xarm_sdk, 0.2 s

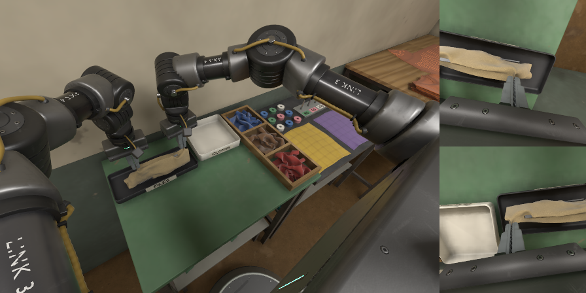R 614 -27 92, 0 -1 -100, -5 100 -1, 2. L 626 141 86, 0 0 -100, 10 100 0, 2. Base. Camera 162 175 615, 52 -43 -74, -60 -80 5
right.set_servo_cartesian([614.5, -27.3, 92.3, -179.6, -0.1, -177.3])
right.set_gripper_position(13)
left.set_servo_cartesian([626.2, 141.2, 86.4, -179.9, 0.1, 174.3])
left.set_gripper_position(14)
base.move(0.0, 0.0, 0.0)

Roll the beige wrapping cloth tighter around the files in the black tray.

right.set_servo_cartesian([604.4, -19.2, 95.0, -179.6, -0.1, -177.8])
right.set_gripper_position(32)
left.set_servo_cartesian([617.1, 149.2, 90.1, -179.9, 0.1, 174.8])
left.set_gripper_position(22)
